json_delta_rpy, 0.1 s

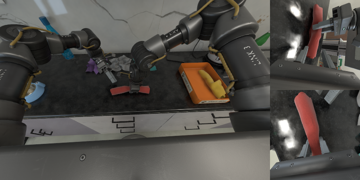R 456 3 36, 20 20 -96, 98 0 20, 29. L 496 109 80, -63 -50 -59, -68 1 73, 46. Base. Head -3 56. Camera 121 -4 521, 56 -3 -83, -5 -100 0

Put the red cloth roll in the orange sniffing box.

{"right": {"position": {"x": 0.2, "y": -1.1, "z": 5.2}, "rotation": {"roll": 0.3, "pitch": 0.3, "yaw": 0.5}, "grip": 0.23}}
